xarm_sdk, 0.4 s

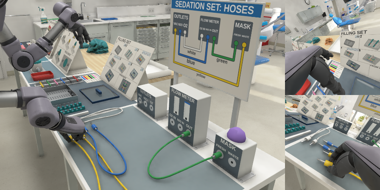R 217 -186 895, 5 30 -95, 100 4 6, 10, tips 15 34 124, 22 60 125, 5 58 125, -12 41 57, -27 39 53. L 516 321 1140, 20 -10 -97, -66 -75 -6, 96, tips 15 12 123, 26 -105 124, 5 -106 125, -16 -106 122, -40 -102 103. Base. Camera -50 -1010 1430, 54 74 -39, 81 -59 0
right.set_servo_cartesian([216.6, -186.1, 895.4, 176.1, -17.5, 93.4])
right.set_gripper_position(88)
right.move_thumb(15.0, 34.0, 123.8)
right.move_index(21.6, 60.2, 124.8)
right.move_middle(5.0, 57.7, 125.2)
right.move_ring(-11.6, 41.2, 57.5)
right.move_little(-27.4, 38.7, 52.7)
left.set_servo_cartesian([515.6, 320.7, 1140.5, -176.5, -12.8, -42.5])
left.set_gripper_position(850)
left.move_thumb(15.0, 12.0, 123.1)
left.move_index(25.9, -105.4, 124.4)
left.move_middle(5.0, -106.2, 125.3)
left.move_ring(-16.1, -106.4, 121.7)
left.move_little(-39.7, -102.0, 103.2)
base.move(0.0, 0.0, 0.0)

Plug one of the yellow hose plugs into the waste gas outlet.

right.set_servo_cartesian([247.3, -217.2, 946.6, 176.7, -17.5, 83.8])
right.set_gripper_position(0)
right.move_thumb(16.0, 47.0, 119.8)
right.move_index(20.6, 53.2, 122.8)
right.move_middle(5.0, 49.7, 122.2)
right.move_ring(-11.6, 42.0, 56.0)
right.move_little(-27.5, 40.0, 50.7)
left.set_servo_cartesian([515.8, 320.5, 1140.6, -176.5, -12.8, -42.5])
base.move(0.2, 0.0, 0.0)
